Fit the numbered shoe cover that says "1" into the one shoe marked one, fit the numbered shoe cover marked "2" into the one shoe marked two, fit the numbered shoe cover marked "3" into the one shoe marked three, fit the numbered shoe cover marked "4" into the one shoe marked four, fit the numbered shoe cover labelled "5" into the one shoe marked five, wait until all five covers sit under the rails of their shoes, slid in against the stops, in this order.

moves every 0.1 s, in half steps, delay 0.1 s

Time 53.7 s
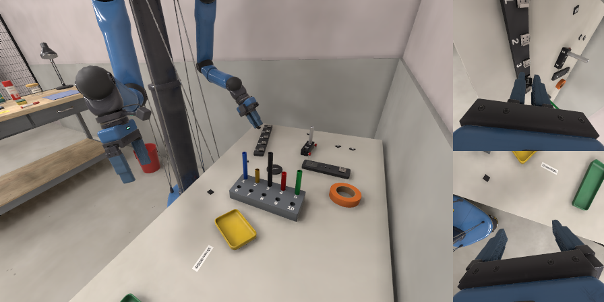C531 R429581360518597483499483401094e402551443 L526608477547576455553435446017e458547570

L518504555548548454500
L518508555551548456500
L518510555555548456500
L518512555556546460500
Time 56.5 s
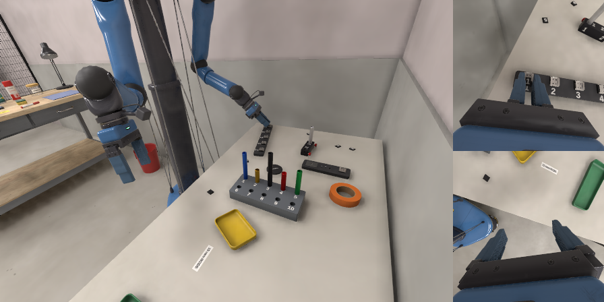C531 R429581360518597483499483401094e402551443 L541618499566572478469500405017e451547566

hold
hold
hold
L500500500501500502514
L500500500501500502506
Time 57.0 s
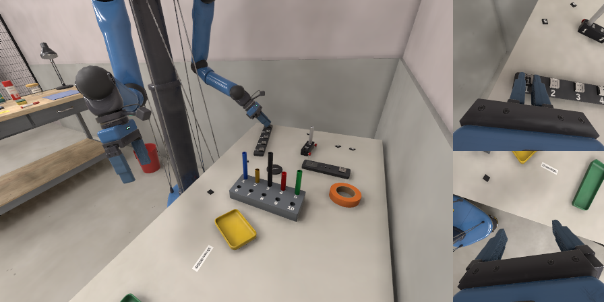C531 R429581360518597483499483401094e402551443 L541618499565573478469500405017e451547566

hold
hold
hold
hold
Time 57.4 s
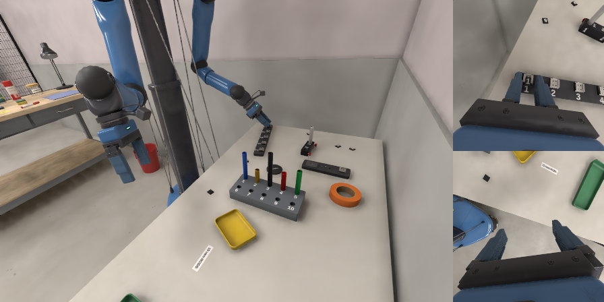C531 R429581360518597483499483401094e402551443 L541618499565573479469500405023e451547566

L499500503503500508500
L493502504507498521500
L489502504510498530500
L486502503511500534500
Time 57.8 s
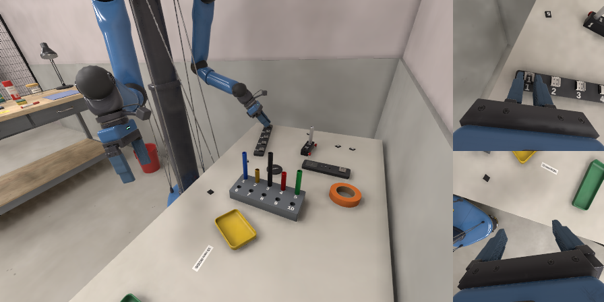C531 R429581360518597483499483402094e402551443 L540619500555582483469500405023e452548563

L484504503511502534500
L483504506511500534500
L483506506509500535489
L485506505509500535500
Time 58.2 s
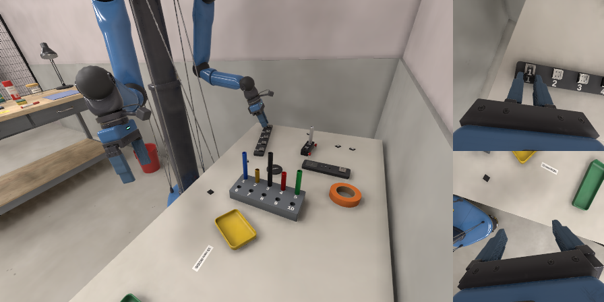C531 R429581360518597483499483401094e402551443 L536620501531594490469500405023e456551556

L487506504511500534500
L491506503511500534500
L496504501509500527500
L500500500504500513500
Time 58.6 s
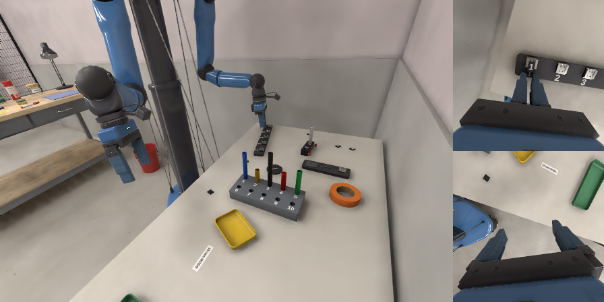C531 R429581360518597483499483401094e402551443 L534621501508600497469500405012e464553548

hold
L504498501
L508498499
L509500497
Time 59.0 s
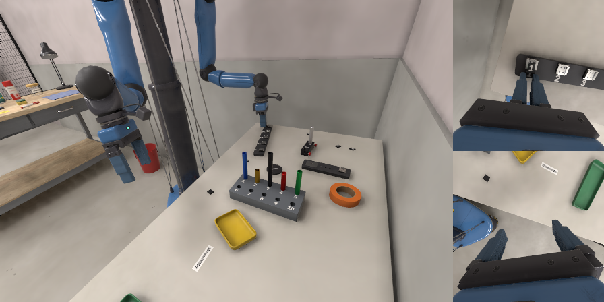C531 R429581360518597483499483402094e402551443 L535621501506600498469500405012e465553547

L509500497
L508500497
L504500499
hold
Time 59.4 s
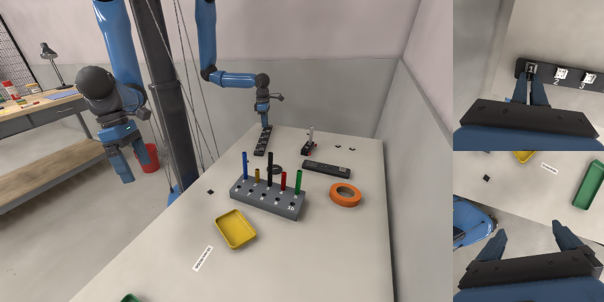C531 R430581360518597483499483401094e402551443 L536621501506600498469500405012e466554546

hold
hold
hold
hold
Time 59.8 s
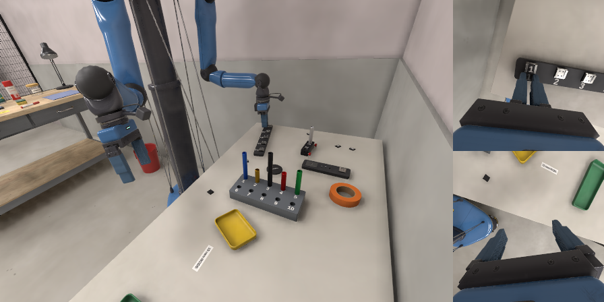C531 R429581360518597483499483401094e402551443 L536621501506600498469500405012e466554546

hold
hold
hold
hold
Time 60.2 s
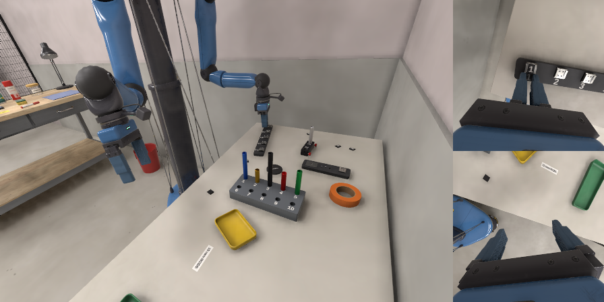C531 R429581360518597483499483401094e402551443 L536621501506600498469500405012e466554546

hold
hold
hold
hold
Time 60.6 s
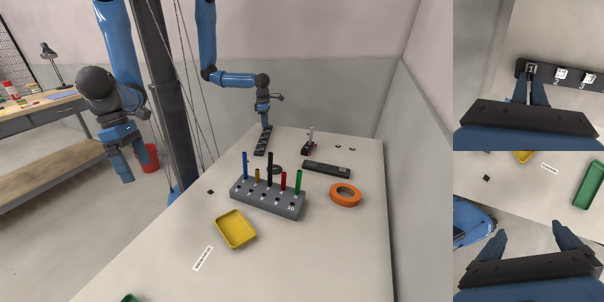C531 R429581360518597483499483401094e402551443 L536621501506600498469500405012e466554546

hold
hold
hold
hold
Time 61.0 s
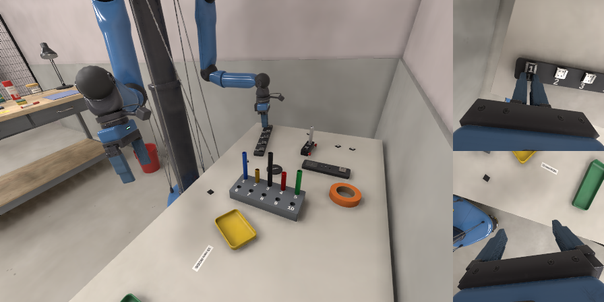C531 R429581360518597483499483401094e402551443 L536621501506600498469500405012e466554546

hold
hold
hold
hold
